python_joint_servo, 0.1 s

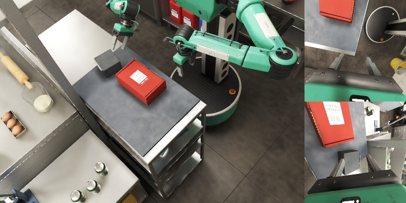R joints 40 35 -46 134 23 -103 -33, 534 -151 1072, 67 4 -74, 74 3 68, 70. L joints 95 59 -88 131 96 -94 -15, 429 243 1117, 0 1 -100, -100 -6 0, 70. Torso joints 725. Base. Camera 988 808 2161, -27 -45 -85, -72 68 -14
right.servo_j([0.703, 0.603, -0.809, 2.344, 0.407, -1.799, -0.580])
right.gripper.move(0.070)
left.servo_j([1.659, 1.036, -1.536, 2.284, 1.672, -1.638, -0.257])
left.gripper.move(0.070)
torso.move(0.725)
base.move(0.000, 0.000, 0.000)

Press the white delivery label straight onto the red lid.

finish()
